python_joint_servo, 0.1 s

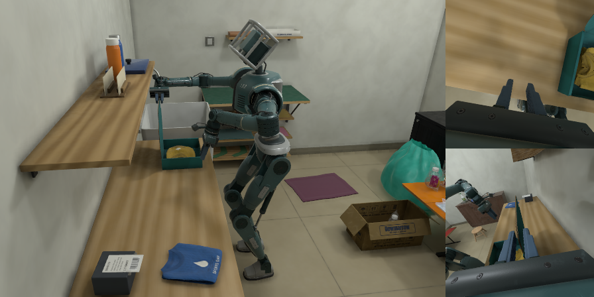R joints 79 45 -74 72 -29 67 -78, 559 -125 311, 0 97 -25, 100 0 0, 16. L joints 110 81 -117 140 -112 73 -118, 357 288 158, 34 0 -94, -1 -100 0, 28. Torso joints 406. Base. Camera 467 1747 866, -13 -90 -42, -99 14 0
right.servo_j([1.371, 0.787, -1.284, 1.251, -0.500, 1.174, -1.358])
right.gripper.move(0.016)
left.servo_j([1.913, 1.413, -2.051, 2.447, -1.955, 1.267, -2.060])
left.gripper.move(0.028)
torso.move(0.406)
base.move(0.000, 0.000, 0.000)

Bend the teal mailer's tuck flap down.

right.servo_j([1.371, 0.781, -1.284, 1.251, -0.502, 1.167, -1.355])
